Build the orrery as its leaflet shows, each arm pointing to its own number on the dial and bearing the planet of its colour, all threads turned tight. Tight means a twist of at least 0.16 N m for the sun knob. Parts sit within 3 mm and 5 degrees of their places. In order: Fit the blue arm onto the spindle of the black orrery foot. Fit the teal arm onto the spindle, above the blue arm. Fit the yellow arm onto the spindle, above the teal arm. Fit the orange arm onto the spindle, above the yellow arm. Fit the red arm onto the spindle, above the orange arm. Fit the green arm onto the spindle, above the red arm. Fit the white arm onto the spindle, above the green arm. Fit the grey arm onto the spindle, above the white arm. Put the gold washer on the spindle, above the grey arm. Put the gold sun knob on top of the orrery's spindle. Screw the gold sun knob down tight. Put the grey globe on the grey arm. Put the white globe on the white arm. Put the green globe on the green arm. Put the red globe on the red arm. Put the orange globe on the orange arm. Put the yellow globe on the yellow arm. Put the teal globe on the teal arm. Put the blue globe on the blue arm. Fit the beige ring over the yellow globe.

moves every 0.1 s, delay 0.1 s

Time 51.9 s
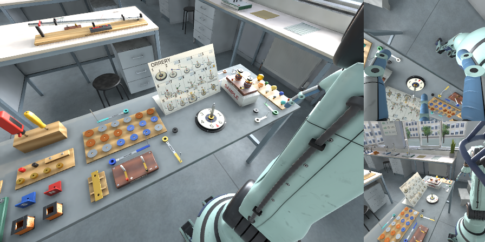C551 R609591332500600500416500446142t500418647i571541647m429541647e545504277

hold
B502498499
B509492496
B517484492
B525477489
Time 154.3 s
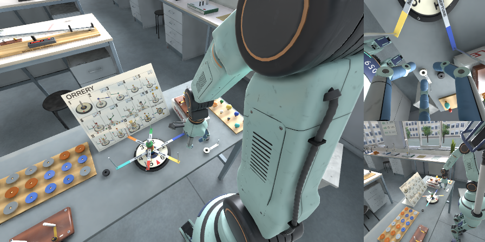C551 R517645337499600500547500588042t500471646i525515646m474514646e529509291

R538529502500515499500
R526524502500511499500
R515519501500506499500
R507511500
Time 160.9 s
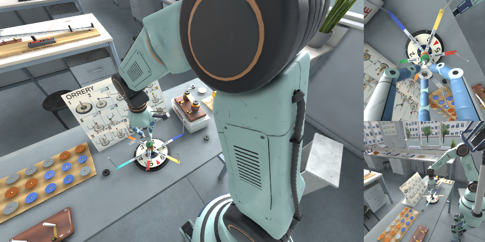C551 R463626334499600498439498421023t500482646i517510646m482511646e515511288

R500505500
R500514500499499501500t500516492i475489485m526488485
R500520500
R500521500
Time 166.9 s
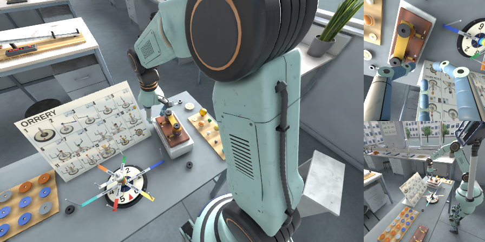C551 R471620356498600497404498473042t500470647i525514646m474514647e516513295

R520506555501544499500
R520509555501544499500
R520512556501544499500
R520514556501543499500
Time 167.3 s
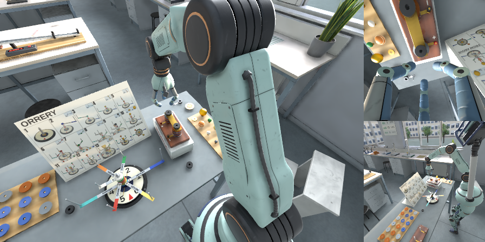C551 R480623381499600498408500539042t500470647i525514646m474514647e515521309

R519516554502541499500
R518520553502540499500
R518525552502538499500
R517531549501536500500
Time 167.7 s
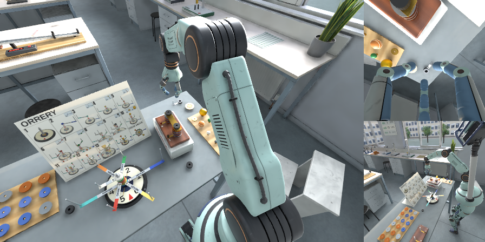C551 R489631405500600499448501586042t500470647i525514646m474514647e516536326

R515535544502532500500
R512541536502526500500
R508542526502518500500
R504535514501510500500
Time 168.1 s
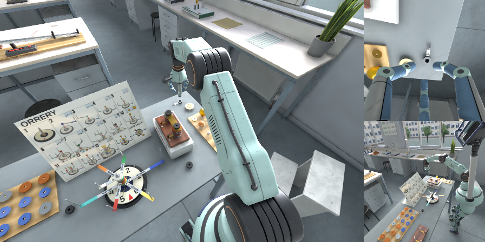C551 R495647422500600499490501600042t500470647i525514646m474514647e517557341

R501526506501504500500
R499513502
R499504500
hold
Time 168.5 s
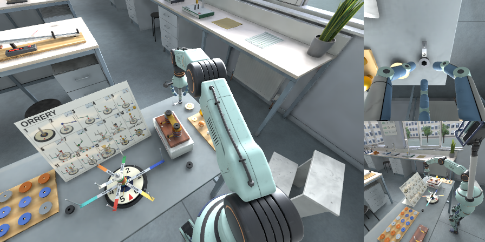C551 R496656425500600500497500600042t500470647i525514646m474514647e518567345

hold
hold
hold
R500508500
R499515500500501500500
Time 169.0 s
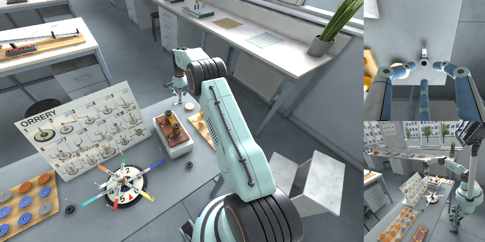C551 R496657425500600500497500600042t500470647i525514646m474514647e518566345

R499519500
R500519499
R500516499
R500511500
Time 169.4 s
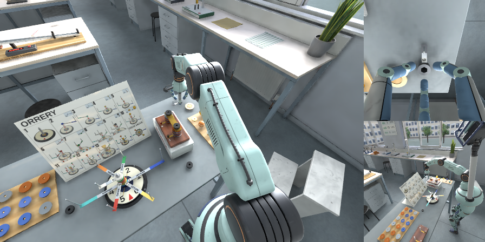C551 R496665425500600500497500600042t500470647i525514646m474514647e517571346

R500506500
R500502500
Rt500506500i496498500m504498500
hold
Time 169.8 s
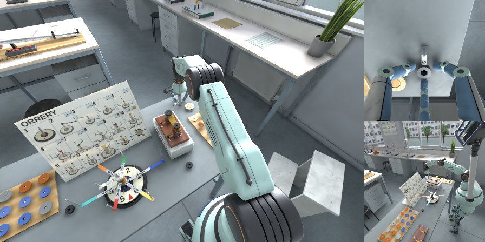C551 R496667425500600500497500600041t500471647i525514646m475514647e517572347

Ri496498500m504498500
Rt500506500i496498500m504498500
Rt500506500i496498500m504498500
Rt500506500i496498500m504498500
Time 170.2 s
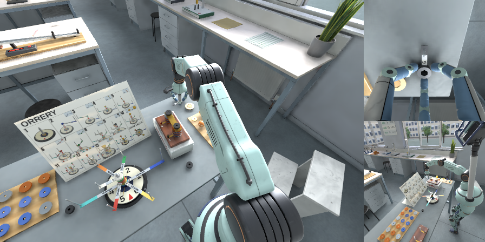C551 R496667425500600500497500600029t500478647i520511647m480512647e517572347

Rt500506500i496497500m504498500
Rt500505498i495497498m505497498
Rt500512494i486492493m514492493
Rt500518490i478487486m522487486
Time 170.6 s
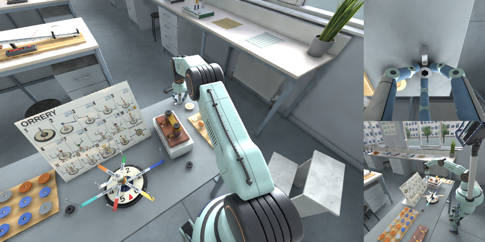C551 R496667425500600500497500600025t500481647i518510647m481511647e517572347

Rt500519490i476487485m524486485
R500497500
R500491500
R500485500
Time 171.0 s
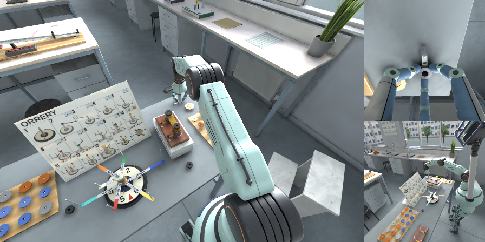C551 R496666425500600500497500600023t500482646i518510646m482511646e517571346

R500481500
R500481500
R500485500
R500492500
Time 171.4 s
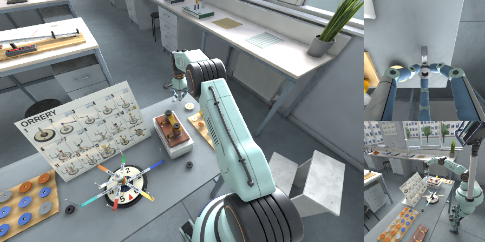C551 R496658425500600500497500600023t500482646i518510646m482511646e517567345

hold
hold
hold
R497490497500499500500
R492479492500496500500
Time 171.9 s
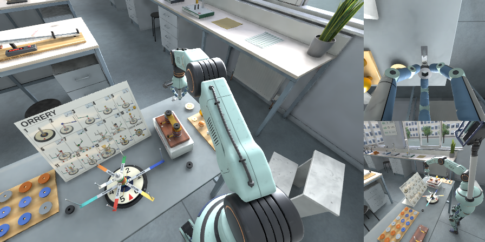C551 R496657424500600500497500600023t500482646i518510646m482511646e517565344

R482471482500491500500t500517491i476489486
R473469472500486500500
R467471465499482500500
R465474461499479500500
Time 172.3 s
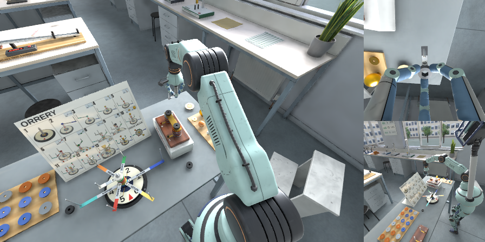C551 R487644415500600501481499598023t500482646i517510646m482511646e513550336

R464478458499478500500
R465481456499478500500
R466482453499477500500
R467483451499476500500
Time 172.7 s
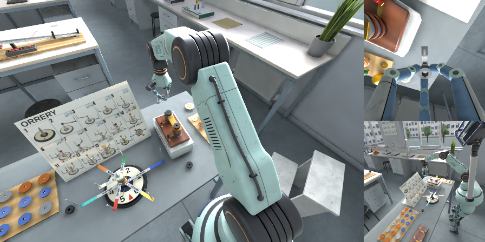C551 R473636399500600500454499589023t500482646i517510646m482511646e508540326

R470485451499477500500
R471486450499476500500
R473488449499476500500
R474488446499475500500
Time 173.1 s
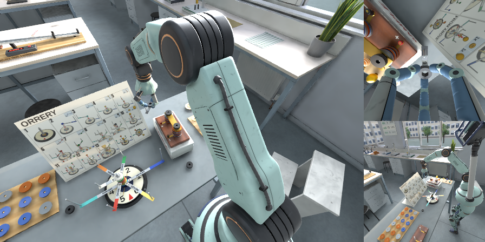C551 R459629377500600500425499566023t500482646i517510646m482511646e505529313

R477489445499475500500
R479491445499475500500
R481492444499474500500m525487485
R484493443499474500500
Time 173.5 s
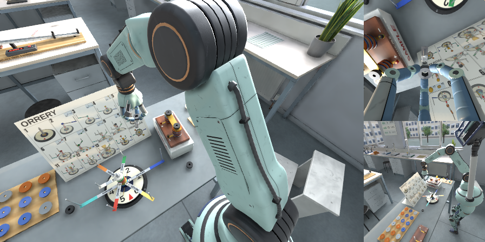C551 R449624353500600501406499533023t500482646i517510646m482511646e504520299

R486494441499473500500
R488496441499473500500
R490498442499474500500
R492500442499474500500
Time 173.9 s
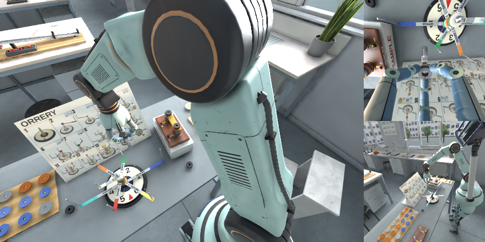C551 R442621324499600501401500488023t500482646i517510646m482511646e507513285

R495503445499475500500t500516492i475489486
R496506449499476501500
R498510464499483500500
R499512480499491500500
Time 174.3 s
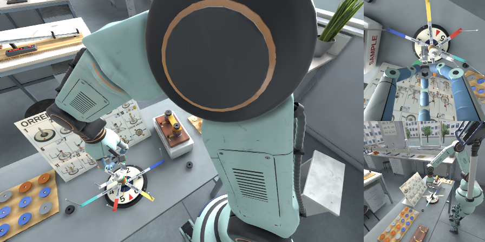C551 R440623301499600500412499453023t500482646i517511646m482511646e508511278

R500509492499496500500
R500503498
hold
hold
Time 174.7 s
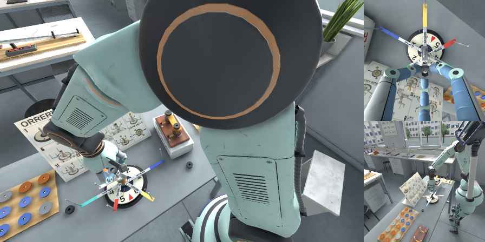C551 R440626298499600500415499448023t500482646i517511646m482511646e507511278

R500510500500500501500
R500520500
R500523500
R500521500
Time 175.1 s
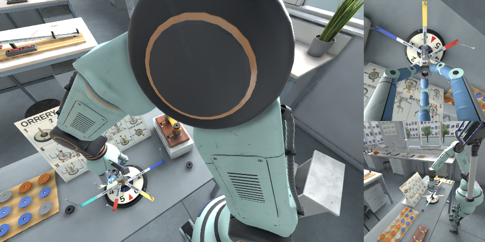C551 R440632298498600500415498448023t500482646i517511646m482511646e505512279

R500517500
R500514500
R500508500
Ri475490485
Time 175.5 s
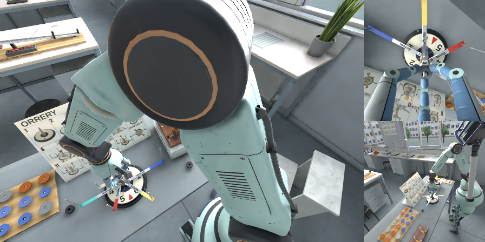C551 R440639297498600500415499448023t500482646i517511646m482511646e501514280

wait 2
Rt500508497i487495494m513493494
Rt500499500i500500501m501500500
Rt500498500i502501500m498501500
Rt500496500i503502500m497502500
Rt500492500i506503499m494504500
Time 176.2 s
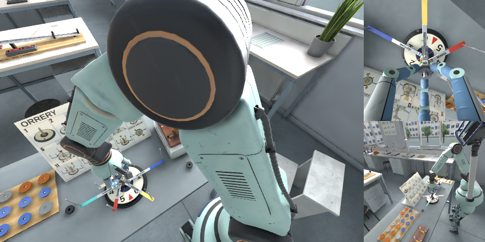C551 R440639297498600500415498448028t500480646i520512647m480512646e501515280

Rt500491500i506504500m494503500
Rt500494500i504502500m497501500
Rm499500500
R500494500
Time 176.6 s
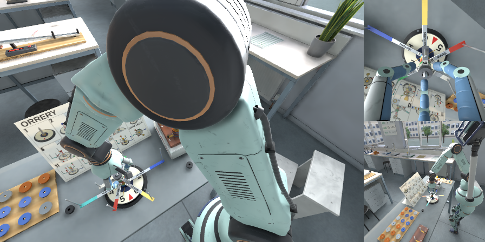C551 R440639298498600500415498448042t500471646i525515646m475515646e501515280

R500484500
R500478500
R500478500
R500483500
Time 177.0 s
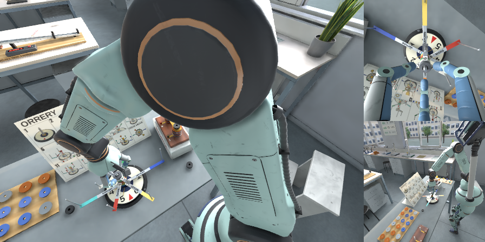C551 R440632298498600500415498448042t500471646i525515646m475515646e504513279

hold
hold
hold
hold
hold
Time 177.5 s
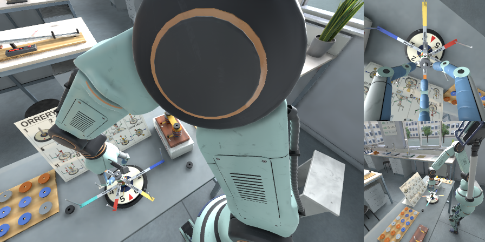C551 R440629298498600500415498448042t500471646i525515646m475515646e506512278

Rt500492503i506503503m493504503
Rt500475505i521512505m479512505
Rt500459503i536521503m464521503
Rt500460498i539522497m462522497
Rt500471495i527516495m473516495
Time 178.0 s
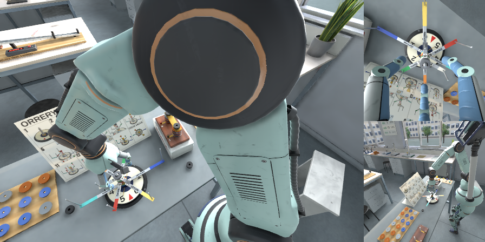C551 R440629298498600500415498448116t500433651i557533651m443533651e506512278

Rt500484496
Rt500493498i505503498
Rm498501499
hold
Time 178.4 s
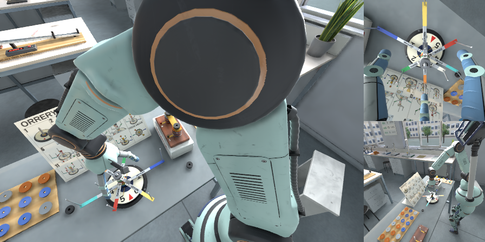C551 R440629298498600500415498448142t500418647i570541647m430541647e506512278

R501499501t500506501i495497500m504497500
R505497505500501500500t500514500i490494500m510494500
R510496511500503500500t500512500i490494500m510494500
R515493518500505500500t500509499i491495499m509495499
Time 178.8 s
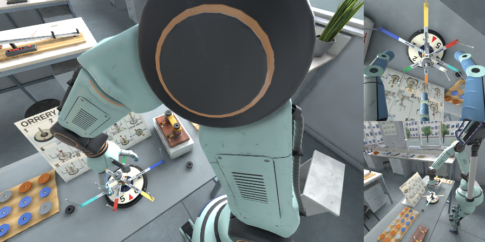C551 R442628300498600500413498450125t500430647i561536647m438536647e508511279

R520491524500507500500t500506500i491495500m509495500
R525490529500508500500t500505500i491494500m510494500
R528490532500509499500t500505500i490494500m510494500
R529490533500510499500t500506500i490494500m510494500
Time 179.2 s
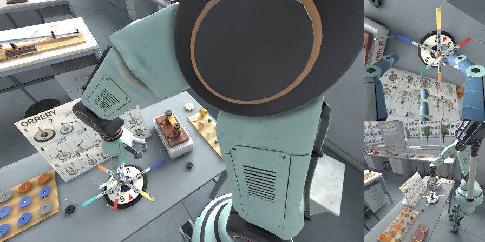C551 R451624310498600500409498459107t500436647i552530647m448530647e514509279

R529490534500511499500t500507500i490494500m510494500
R530491534500511499500t500508500i490494499m510494499
R530492535500511499500t500509500i490494495m510494495
R530493535501510499500t500509500i489494491m510494491
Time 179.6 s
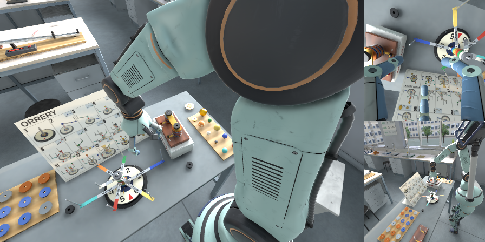C551 R464620325498600499403498474083t500445647i540523646m460523646e520508281

R529494535501510499500t500509500i488494487m512493487
R529496535501511499500t500511495i490494490m510494490
R529498534500511499500t500512491i497498494m504498494
R530499534500510499500t500512488i497498498m503499498
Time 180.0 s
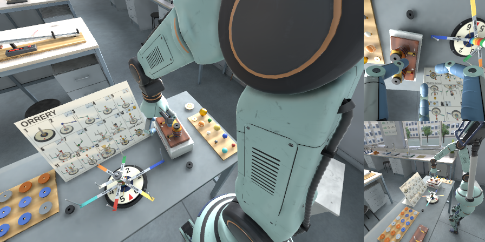C551 R477618341498600499401498490053t500457644i526515633m473515633e523507283

R530500535501510499500t500513490i498499500m502499500
R529502534501509499500t500508498i495498498m504497498
R530505535500509499500t500497503i499499500m502499500
R530507535501509499500t500497500
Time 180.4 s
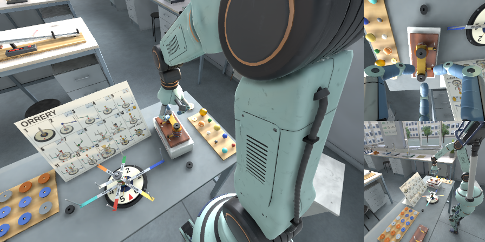C551 R490618356499600499400499505039t500471635i523514632m476513632e525509289

R529510534501508499500t500500496i501500501
R527513532501507499500t500504496
R527517532501507499500t500504498
R525522530501507500500t500499500i498499500m501499500
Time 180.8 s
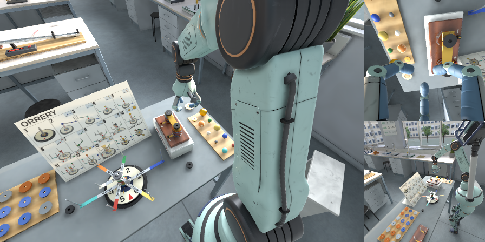C551 R503623371499600500401500517040t500470633i524514632m476514632e525513299

R524527528500506500500t500502500i500501500m500500501
R521531524500504499500
R518536520501504499500i501501500m499500500
R512539516
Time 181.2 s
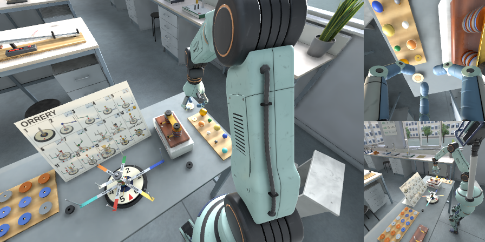C551 R514638383500600499403500526039t500472633i524514632m476514633e527523315

R509540512501502500500
R506537508
R504531504
R502524501
